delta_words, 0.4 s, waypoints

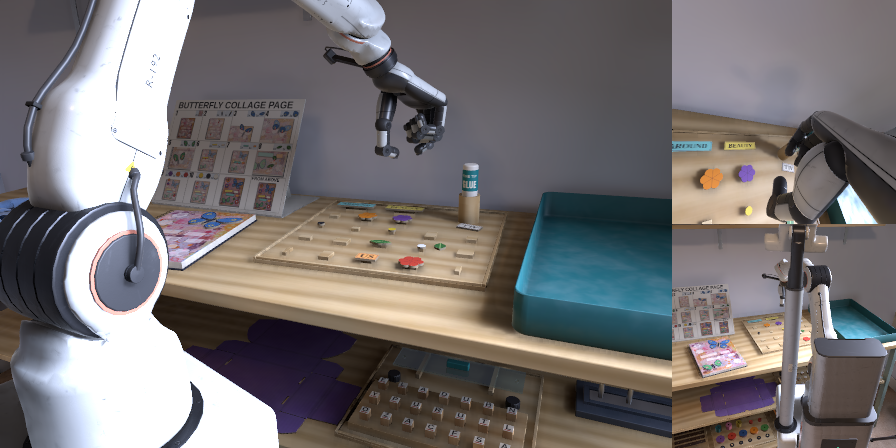R 138 196 1019, 0 100 -1, 85 1 52, 24, tips 24 35 154, 24 99 156, 9 62 105, -14 57 94, -31 55 84. Base. Camera 353, -1 31 95, 100 4 0

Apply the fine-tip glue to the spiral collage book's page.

R right 139 down 6 away 20 tipaway 1 ccw 16 close 1t500500500i500500500m500500500r500500500l501500499 B500500500
